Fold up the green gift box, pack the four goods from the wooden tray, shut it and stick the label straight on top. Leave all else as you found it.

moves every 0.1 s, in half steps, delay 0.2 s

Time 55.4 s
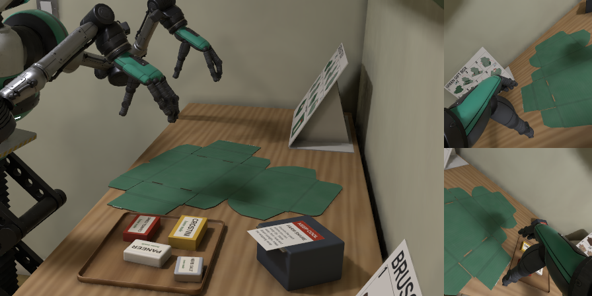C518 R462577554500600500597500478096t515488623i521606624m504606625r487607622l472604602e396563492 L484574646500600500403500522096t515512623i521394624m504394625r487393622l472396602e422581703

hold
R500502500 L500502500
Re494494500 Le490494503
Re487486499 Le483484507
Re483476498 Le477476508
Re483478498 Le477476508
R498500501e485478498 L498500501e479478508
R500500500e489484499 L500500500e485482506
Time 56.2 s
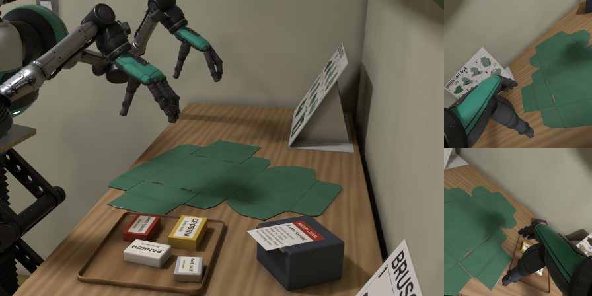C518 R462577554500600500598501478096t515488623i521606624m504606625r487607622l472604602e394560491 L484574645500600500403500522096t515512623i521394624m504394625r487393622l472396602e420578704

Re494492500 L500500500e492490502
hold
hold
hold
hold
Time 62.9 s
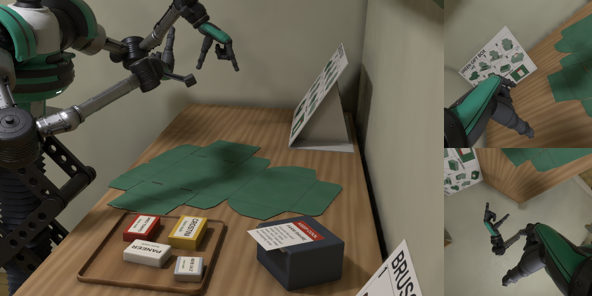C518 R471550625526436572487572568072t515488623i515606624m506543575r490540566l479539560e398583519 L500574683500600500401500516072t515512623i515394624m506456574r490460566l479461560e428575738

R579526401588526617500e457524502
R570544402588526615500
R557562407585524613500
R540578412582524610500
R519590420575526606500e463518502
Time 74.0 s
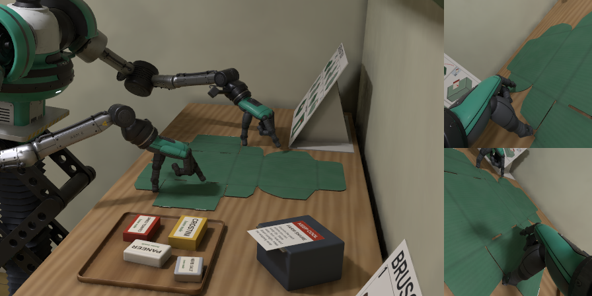C518 R478624569516599504595484526071t516489623i515606624m506543575r490540566l479539560e373599525 L533623647514599490419517556068t515509623i515394624m506456574r490460566l479461560e438591712

hold
Rt501503500
Rt501503500 Lt501499500
Lt501500499
Rt501504501
Lt501499500
hold
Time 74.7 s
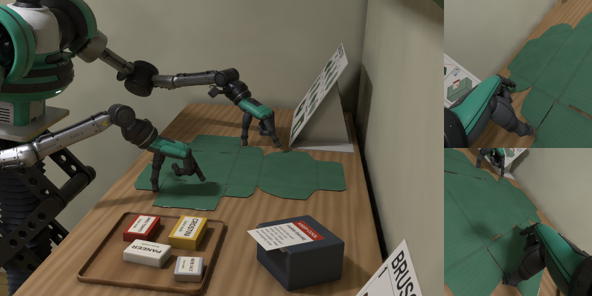C518 R478624569516599504595484526070t515489622i515606624m506543575r490540566l479539560e373599525 L533623647514599490419517556068t515509623i515394624m506456574r490460566l479461560e438591712

hold
hold
hold
hold
hold
hold
hold
Lt502499500
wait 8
Lt502499501
hold
hold
Lt503499500
hold
hold
hold
hold
hold
hold
hold
R501490496 L501490504
R498474494t500511504i500498501 L499474504499502498500t501494503i500502501
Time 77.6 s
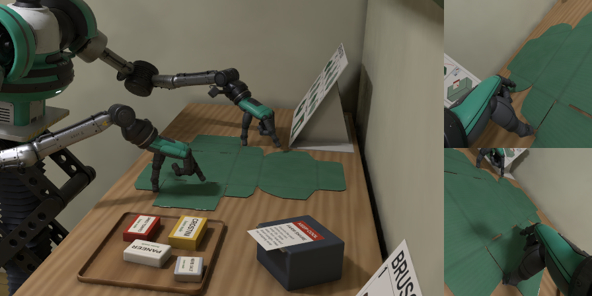C518 R478624569516599504595484526070t515489622i515606624m506543575r490540566l479539560e373599525 L533623647514599490419517556068t516508623i515394624m506456574r490460566l479461560e438591712

R491460507500502500500t500513502i500492502 L493460496501512498500t498496502i499504501
R483458521501504502500t499514496i499488502 L479458483504524501500i499505501
R478460531499506502500t499507496i499489500 L470460473506532500500i500504501
R474464534499506502500t500505492 L466466468508534500500t499495501i500504501m500500499r500500499
R472474541499506502500t500508487i500498498 L461476463509534502500t499501499i500497499m500501500r500501500
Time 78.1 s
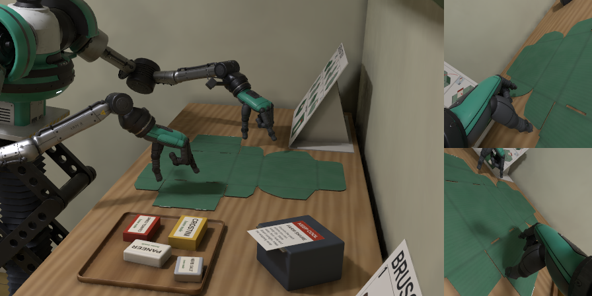C518 R476616571515599504596484524047t515506623i515593627m506543575r490540566l479539560e374598524 L530615645513599491425516565060t516504625i515402626m506456574r490460566l479461560e439589713

R469486546499506504500i500495490 L458484460509534502500t500498500i500498499m500501500r500501500
R468494548499506504500t500505491i501489483 L455494458507534502500t500489501i500507501m500500498r500500498l500500498
R466498549499504504500t501503495i501491487 L455500458506534500500t500502500i500495499m500499500r500499500l501500500
R465504547499504504500t501506497i501496499m500500499r500500499l500500499 L455504458507534502500t500499500i500494499
R467510546499506504500t499501499i500499497r500500499 L455508458509534502500t500494500i500501500m500500499r500499499l500500499
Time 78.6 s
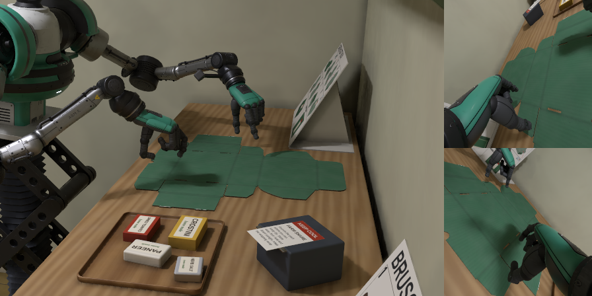C518 R468612581513599503597487519032t515515609i515580613m506543575r490540566l479539560e377600527 L520611636511599494448510585048t515497626i515411628m506457573r490460565l479461558e441586711

R469516546501506504500t500499500r500499500 L457512458509534502500t501482501i501515502m500500497r500500497l500500497
R471524543501506504500r500500501 L458520460508534500500t501483501i501517502r500500497
R471530539499506504500i500500498m500500501 L466522468506530500500t500511499i500490498m500500502r500500502l500500502
R473534537i500500499l500500501 L472524475504526501500t499519498i499484497r500500502l500500502
R481534528499504502500 L481524483504520501500r500500502
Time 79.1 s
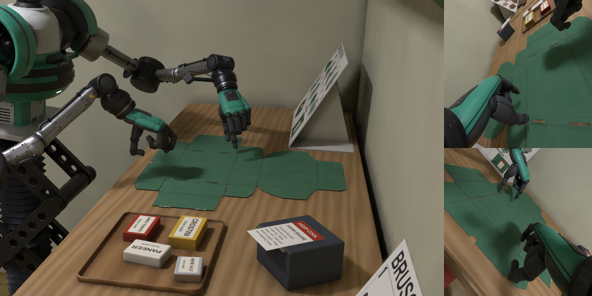C518 R460615593509600502598490515029t516516607i516578608m506543574r490540566l479539559e377605532 L509614626510600499475504597032t516484627i516419629m506456571r490460563l479461556e443587707

R486532518499504504500 L486526487504516501500r500500501l500500501
R493530510 L492532494502510501500
R495530505501502502500 L497540497
R499532502 L498542501
R501534502 L500534500
